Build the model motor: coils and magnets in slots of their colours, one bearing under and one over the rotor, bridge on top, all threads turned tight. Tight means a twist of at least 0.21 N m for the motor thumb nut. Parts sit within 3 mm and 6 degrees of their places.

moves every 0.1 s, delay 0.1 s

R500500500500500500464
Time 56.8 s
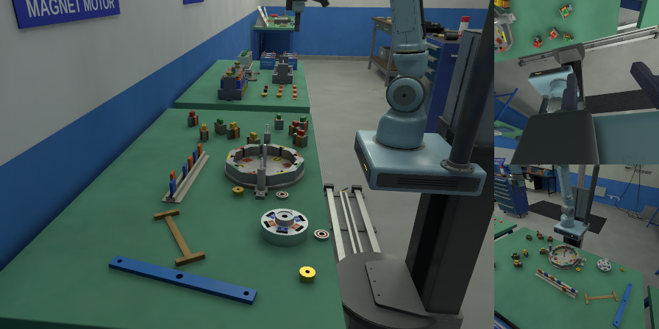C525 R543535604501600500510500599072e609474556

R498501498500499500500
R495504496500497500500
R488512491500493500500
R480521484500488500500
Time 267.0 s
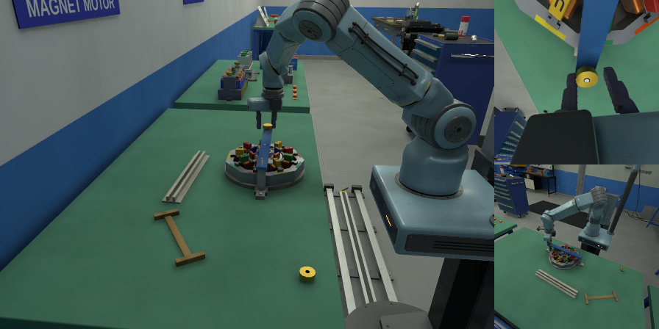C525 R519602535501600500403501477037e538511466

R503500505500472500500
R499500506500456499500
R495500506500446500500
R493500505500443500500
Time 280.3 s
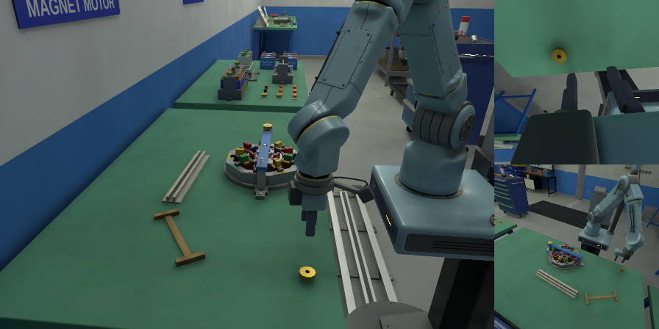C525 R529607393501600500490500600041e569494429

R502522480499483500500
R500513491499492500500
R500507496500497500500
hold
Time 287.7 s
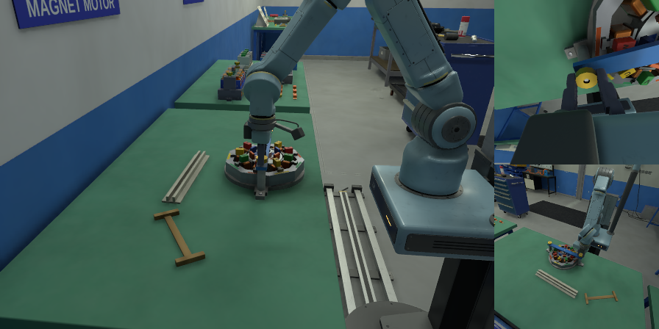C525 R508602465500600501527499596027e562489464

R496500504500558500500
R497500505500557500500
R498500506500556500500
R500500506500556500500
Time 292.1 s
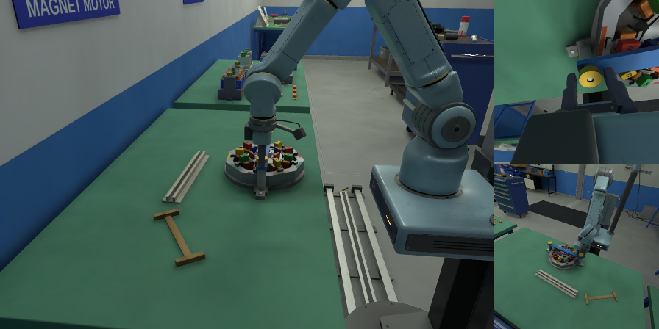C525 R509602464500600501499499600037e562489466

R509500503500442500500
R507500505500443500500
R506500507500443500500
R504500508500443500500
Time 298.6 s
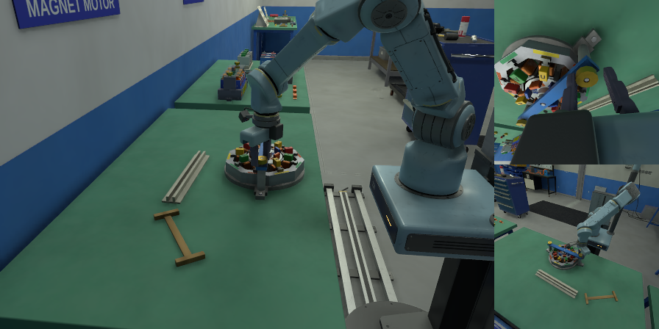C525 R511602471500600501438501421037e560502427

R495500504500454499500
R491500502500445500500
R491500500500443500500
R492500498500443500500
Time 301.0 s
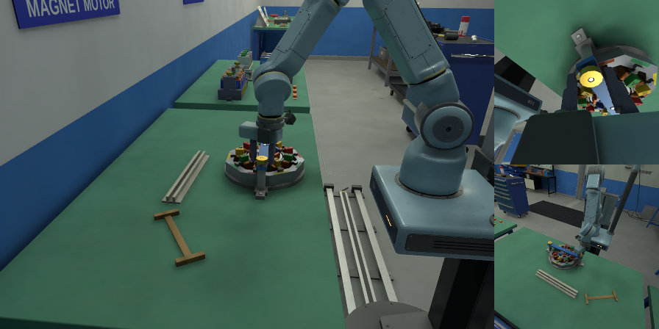C525 R513602467500600500405500531037e564488480

R499500509500444500500
R496500508500445500500
R495500507499445500500
R494500505499451500500
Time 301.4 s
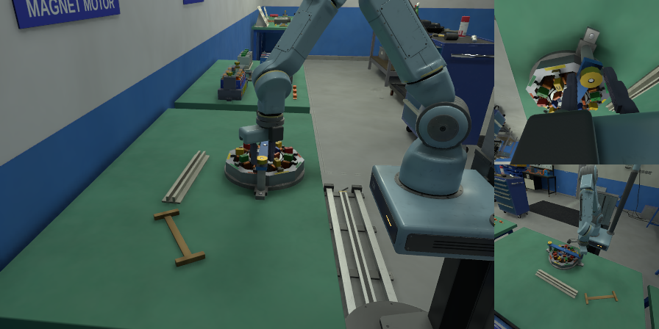C525 R513602471500600501414500449037e564490490

R495501502500465500500
R496500499500478500463
R498500499500491500500
R499500500500498500500
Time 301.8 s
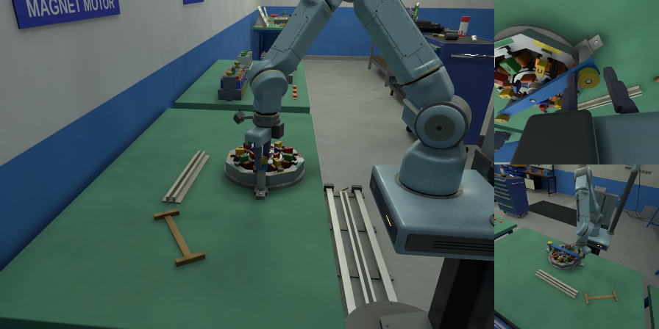C525 R511602472500600500456500410036e563493496

hold
hold
hold
R501500500500507500500
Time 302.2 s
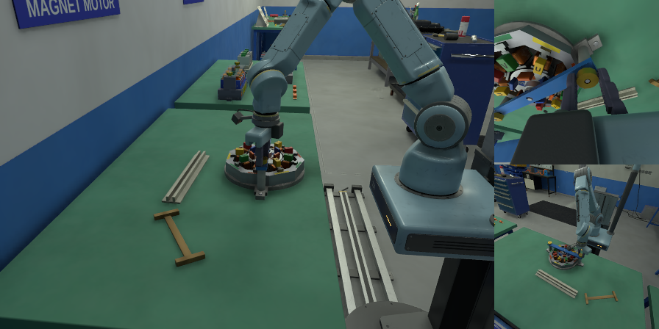C525 R510602472500600500458500409029e563493497

R502500499500520500500
R503500497500534500500
R504500496500546500500
R504500495500552500500
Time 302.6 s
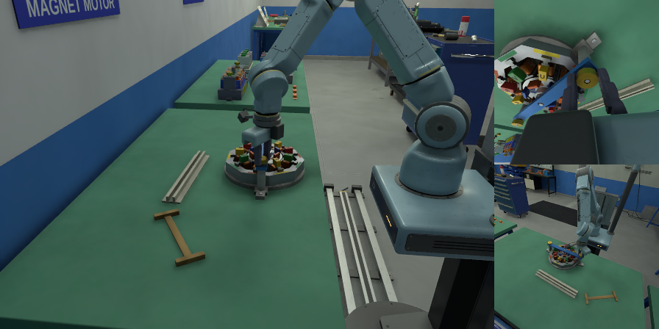C525 R511602471500600500434500425028e563492493

R503500495500555500500
R502500495500556500500
R501500495500556499500
R500500495500556499500
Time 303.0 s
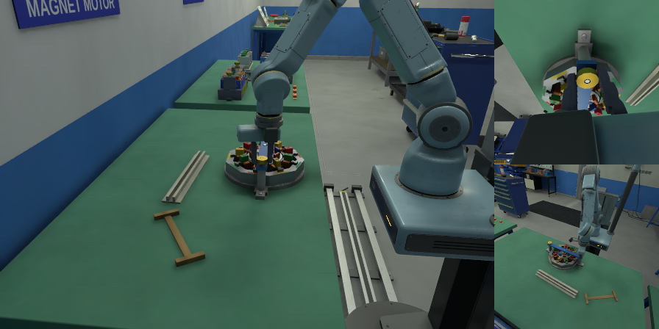C525 R512602468500600500400500498028e564489484

R499500495500556500500
R498500496500551500500
R499500498500536499500
R500500499500524499500
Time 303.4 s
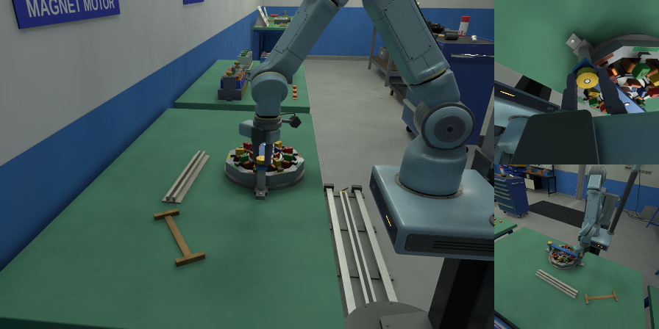C525 R511602466499600500430500572028e563488476

R500500499500519499500
R499500499500519499500
R499500499500519499500
R499500499500524499500
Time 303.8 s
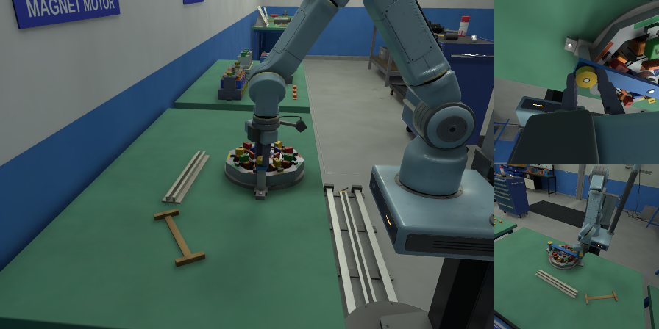C525 R510602466500600500458500591027e563488472

R497500499500539499500
R495500499500551499500
R495500501500556499500
R495500502500557499500
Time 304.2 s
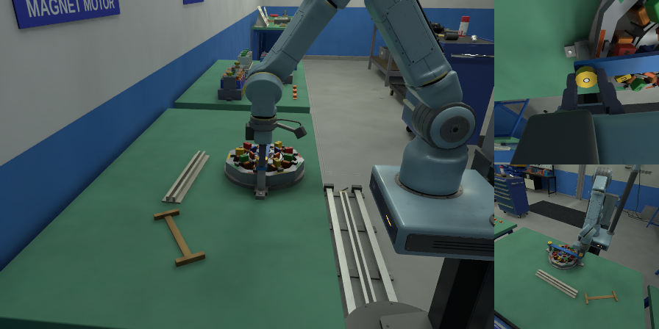C525 R508602465500600500513500599027e562489467

R496500504500556499500
R497500505500556499500
R498500506500556499500
R499500507500556500500
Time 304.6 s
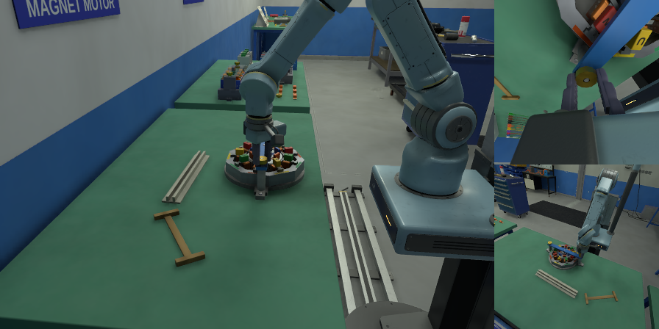C525 R506602467500600501584500555027e561490459

R501500507500557500500
R502500507500556500500
R504500507500557500500
R505500506500556500500
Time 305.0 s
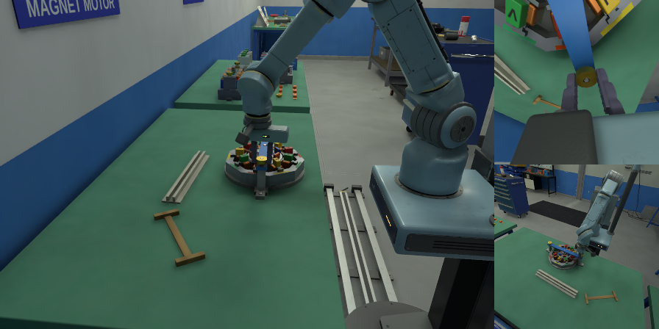C525 R505602470500600501596500472027e560492451

R507500505500556500500
R508500504500557500500
R508500503500557500500
R509500502500556500500
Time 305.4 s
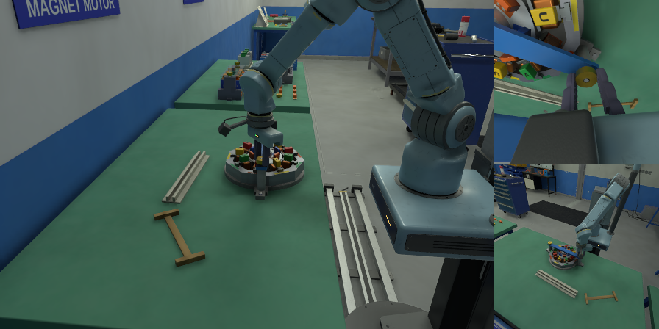C525 R507602472501600501551500414027e560495442

R509500500500556500500
R509500499500552500500e501510477
R507500498500544500500
R506500498500531500500
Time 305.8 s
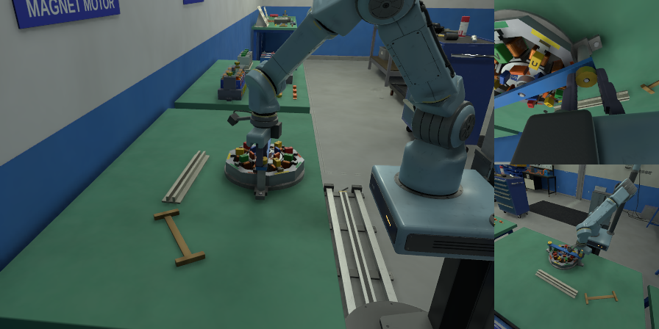C525 R510602472501600501460501408027e560500431

R504500499500516500500
hold
hold
R500500500500500500500
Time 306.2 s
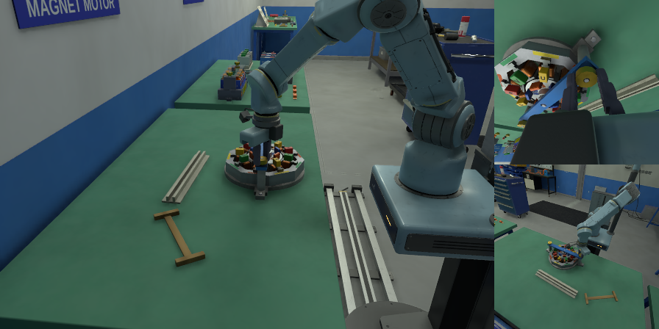C525 R511602471500600501435501424027e560502426

hold
hold
hold
R500500500500500500510
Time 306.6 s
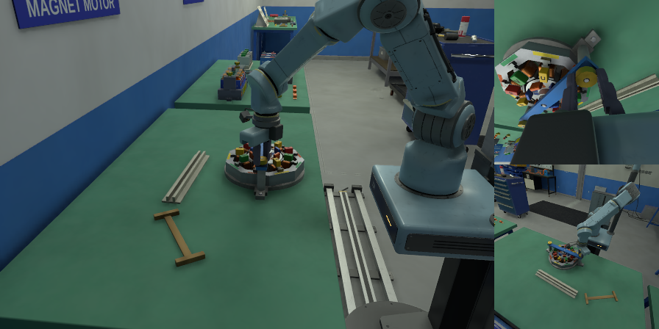C525 R511602471500600501434501425027e559502426

hold
hold
hold
R500500500500499500500
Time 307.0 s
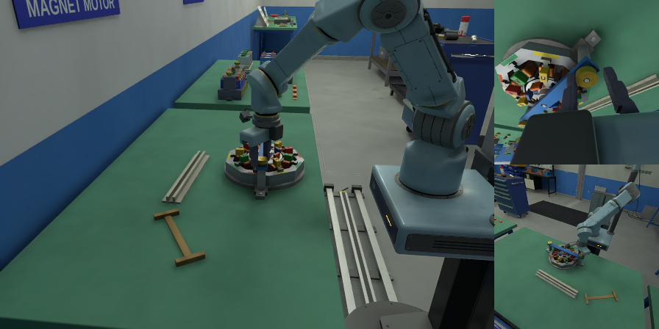C525 R511602471501600501434501425037e559502426

R501500501500492500500
R502500504500483500500
R500500505500469500500
R495500504500454499500
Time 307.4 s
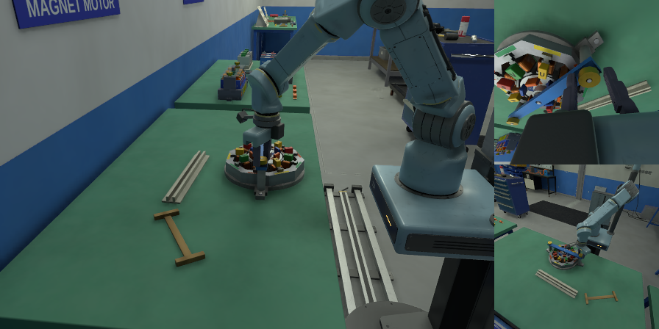C525 R511602472500600501450501413037e560501428

R492500502500445500500
R491500500500442500500
R491499498500442500500
R491500496500442500500
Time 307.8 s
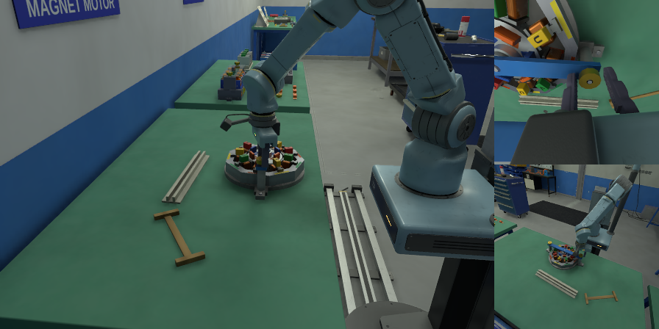C525 R508602473501600501530501404037e559496439

R493500495500442500500
R495500493500443499500
R496500492500442499500
R497500491499442500500
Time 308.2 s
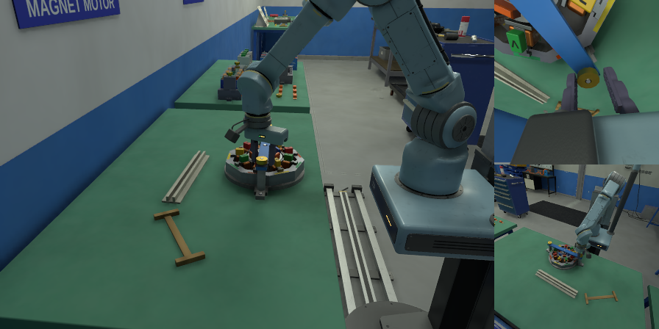C525 R505602470501600501593500463037e559493449

R500500491499443500500
R502500491500442500500
R504500492500442500500
R506500493500442500500
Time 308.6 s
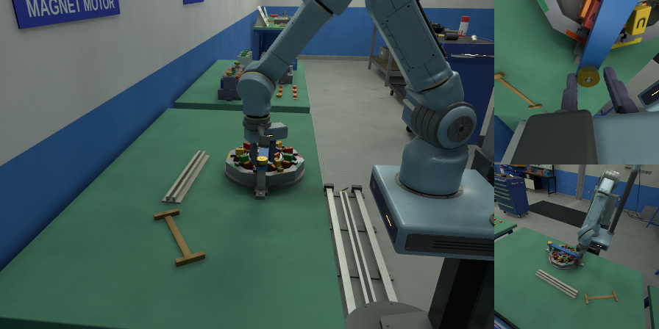C525 R505602466500600500588499548037e560491457

R507500494500443500500
R508500495500443500500
R509500498500443500500
R509500500500441500500
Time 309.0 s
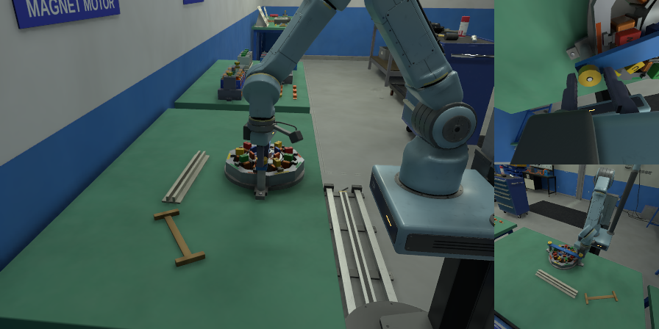C525 R508602464500600500530500595037e562489465

R509500502500443500500
R508500503500443500500
R507500505500442500500
R506500507500443500500
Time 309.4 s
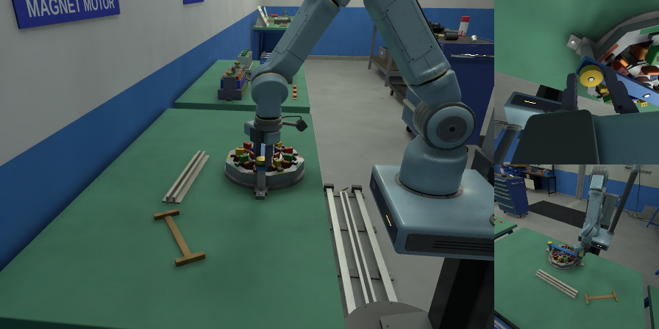C525 R512602465500600500435500576037e563488473

R504500508500443500500
R503500509500443500500
R501500509500442500500
R499500509499444500500
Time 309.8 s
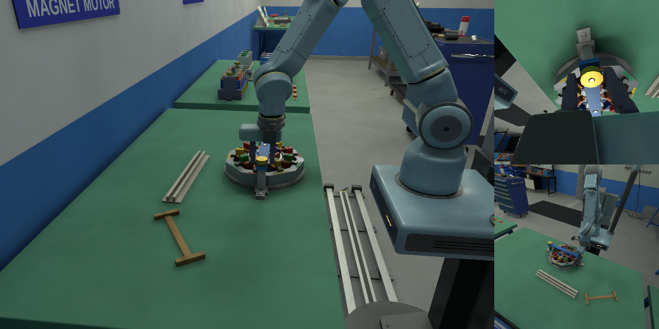C525 R514602469500600501400500498037e564488483

R497500508499446500500
R495500507500446500500
R494500504500452500500
R495500501500464500500
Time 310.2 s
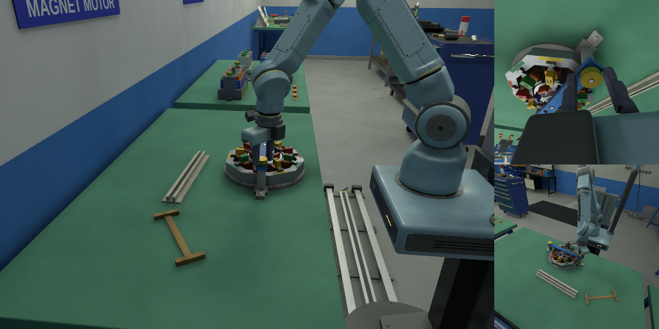C525 R512602472500600500434500425037e564491493

R496500500500478500463
R498500500500490500500
hold
hold
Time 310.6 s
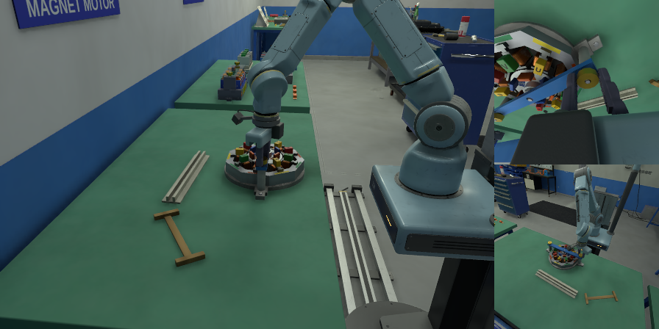C525 R511602472500600500458500409029e563493497

hold
hold
R501500500500508500500
R502500499500521500500
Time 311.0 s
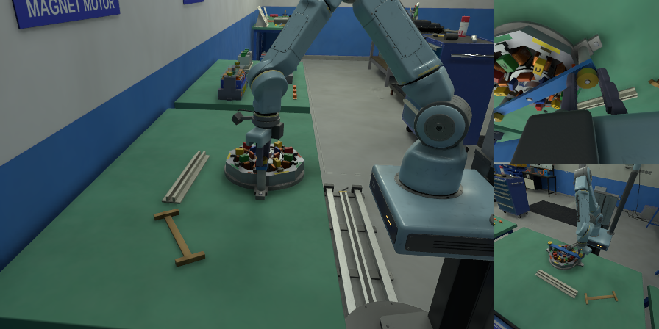C525 R511602472500600500457500410028e563493497

R503500498500535500500
R504500496500547500500
R504500496500554500500
R503500495500556500500
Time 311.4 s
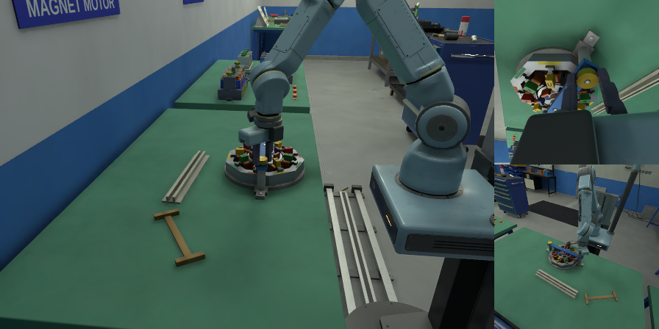C525 R512602470500600500415500448028e563491491

R502500495500558500500
R501500495500559499500
R500500495500558499500
R499500496501558499500
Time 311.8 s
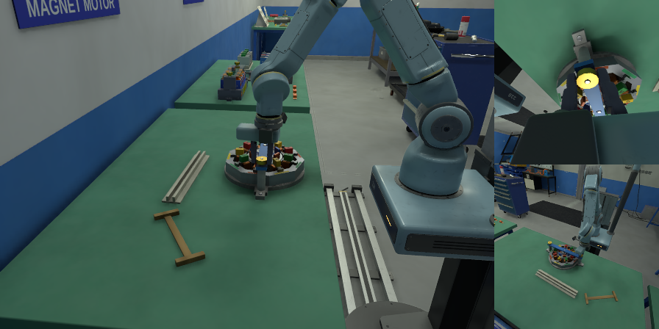C525 R512602467500600500405500530028e564489482

R498500497501560499500
R497500497500559499500
R496500497500559500500
R495500498500559500500
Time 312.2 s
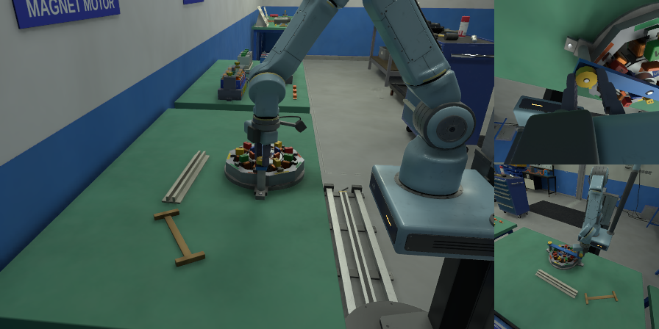C525 R510602466500600500463500593027e563488473

R495500500500558499500
R495500501500557499500
R496500503500558499500
R496500504500559499500
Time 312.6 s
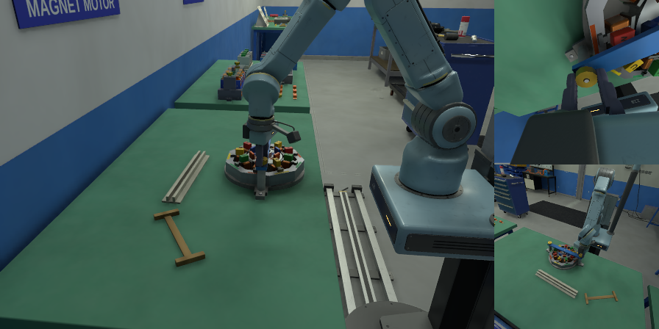C525 R507602466500600501548499588027e562489464

R497500505500558500500
R499500506500558500500
R500500507500558500500
R502500507500558500500
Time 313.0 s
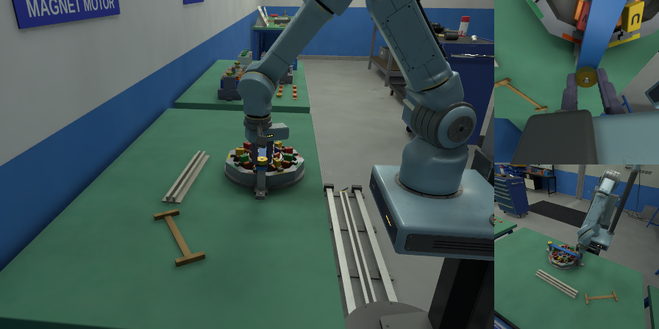C525 R505602468500600501598500520027e560491456

R503500507500559500500
R504500506500558500500
R505500506500553500500
R506500504500545500500
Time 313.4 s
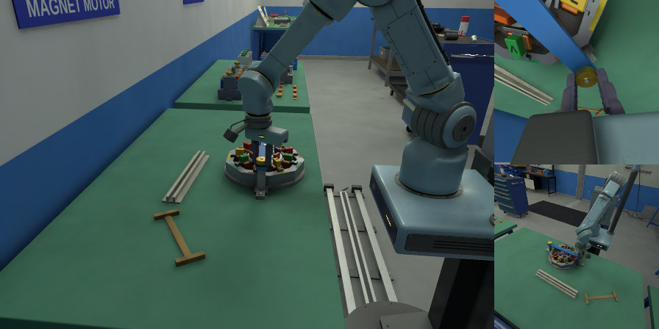C525 R506602471501600501578500438027e560493448

R505500503500536500500
R505500502500527500500
R504500502500521500500
R504500501500517500500
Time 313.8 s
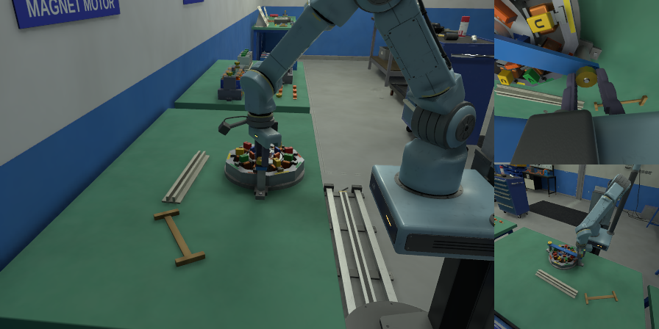C525 R507602472501600501538500408027e559495442

R504500501500514500500
R503500501500511500500
R503500501500508500500
hold
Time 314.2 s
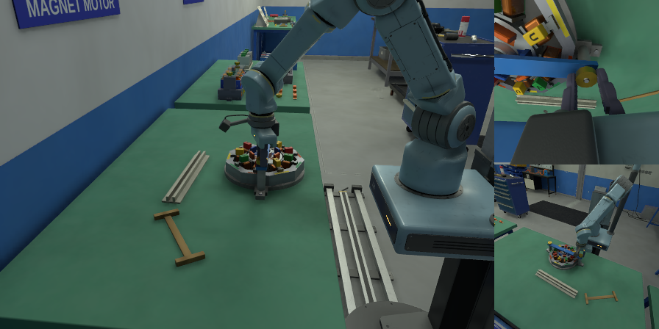C525 R508602472501600501519501402027e559496439

R502500500500501500500
hold
hold
R503500501500508500500
R504500501500515500500
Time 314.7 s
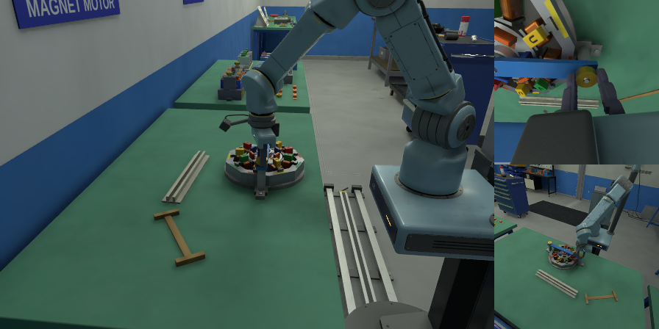C525 R508602472501600501517501401027e559496438

R504500501500517500500e501501496
R504500500500515500500
R503500500500508500500
hold
